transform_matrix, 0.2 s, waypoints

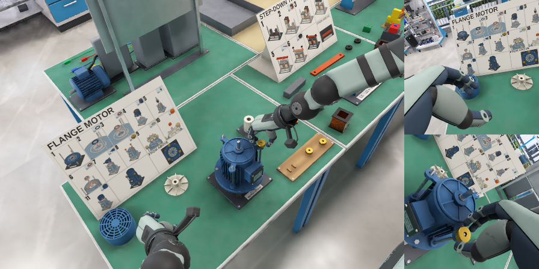R 530 -139 188, -1 -1 -100, 93 38 -1, 27, tips 12 20 104, 20 59 106, 5 59 105, -9 36 48. L 502 225 229, 22 -46 -86, -90 -43 0, 38, tips 13 -14 104, 20 -65 106, 5 -65 106, -8 -34 56. Base. Camera 179 297 902, 53 -35 -77, -64 -76 -10
right matrix: -0.375 0.927 -0.005 0.530 0.927 0.375 -0.006 -0.139 -0.004 -0.007 -1.000 0.188; gripper: 0.027; thumb: 0.012 0.020 0.104; index: 0.020 0.059 0.106; middle: 0.005 0.059 0.105; ring: -0.009 0.036 0.048
left matrix: 0.372 -0.901 0.221 0.502 -0.776 -0.433 -0.459 0.225 0.510 -0.001 -0.860 0.229; gripper: 0.038; thumb: 0.013 -0.014 0.104; index: 0.020 -0.065 0.106; middle: 0.005 -0.065 0.106; ring: -0.008 -0.034 0.056
base: 0.000 0.000 0.000

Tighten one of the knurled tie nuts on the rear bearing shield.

right matrix: -0.772 0.636 0.002 0.531 0.636 0.772 -0.001 -0.140 -0.002 0.001 -1.000 0.189; thumb: 0.013 0.020 0.104; index: 0.020 0.060 0.106; ring: -0.009 0.034 0.054
left matrix: 0.372 -0.901 0.221 0.502 -0.776 -0.433 -0.458 0.225 0.509 -0.001 -0.861 0.229
base: 0.000 0.000 -0.001
